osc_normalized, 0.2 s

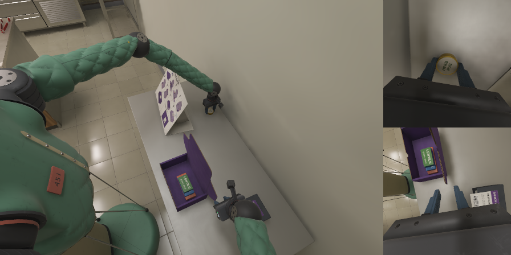R 599 -209 1027, 0 45 -89, 100 0 0, 33. L 896 397 817, 0 0 -100, -100 0 0, 48. Base. Camera 392 -329 1814, 26 53 -81, 91 -42 2

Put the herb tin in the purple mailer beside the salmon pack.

[0.000, 0.000, 0.000, 0.000, 0.000, 0.000, 0.40, 0.002, 0.002, 0.146, 0.000, 0.005, 0.000, 0.30, 0.000, 0.000, 0.000]
